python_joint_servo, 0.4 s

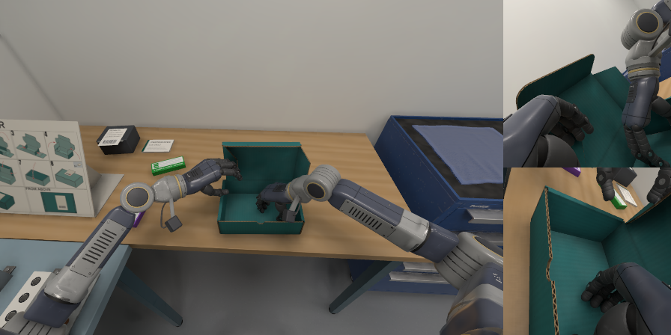R joints 44 61 -89 96 64 -57 -5, 483 -64 17, 0 0 -100, 58 81 0, 42, tips 15 19 124, 21 76 125, 4 76 125, -13 76 121, -28 78 110. L joints 63 41 -79 102 93 -40 -49, 504 56 136, 36 -57 -74, -40 63 -67, 42, tips 15 -18 125, 21 -76 126, 4 -75 125, -12 -75 122, -28 -77 109. Torso joints 582. Base. Camera 110 0 587, 71 0 -70, -1 -100 0
right.servo_j([0.771, 1.060, -1.555, 1.669, 1.118, -0.991, -0.086])
right.gripper.move(0.042)
right.move_thumb(0.015, 0.019, 0.124)
right.move_index(0.021, 0.076, 0.125)
right.move_middle(0.004, 0.076, 0.125)
right.move_ring(-0.013, 0.076, 0.121)
right.move_little(-0.028, 0.078, 0.110)
left.servo_j([1.103, 0.722, -1.386, 1.784, 1.617, -0.706, -0.850])
left.gripper.move(0.042)
left.move_thumb(0.015, -0.018, 0.125)
left.move_index(0.021, -0.076, 0.126)
left.move_middle(0.004, -0.075, 0.125)
left.move_ring(-0.012, -0.075, 0.122)
left.move_little(-0.028, -0.077, 0.109)
torso.move(0.582)
base.move(0.000, 0.000, 0.000)

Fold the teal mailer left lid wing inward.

right.servo_j([0.778, 1.038, -1.577, 1.653, 1.104, -0.971, -0.100])
right.gripper.move(0.040)
right.move_thumb(0.016, 0.022, 0.125)
right.move_index(0.022, 0.079, 0.126)
right.move_middle(0.004, 0.074, 0.126)
left.servo_j([1.112, 0.724, -1.430, 1.823, 1.504, -0.626, -0.734])
left.move_thumb(0.015, -0.019, 0.125)
left.move_middle(0.004, -0.075, 0.126)
left.move_ring(-0.012, -0.076, 0.122)
left.move_little(-0.028, -0.078, 0.109)
torso.move(0.581)
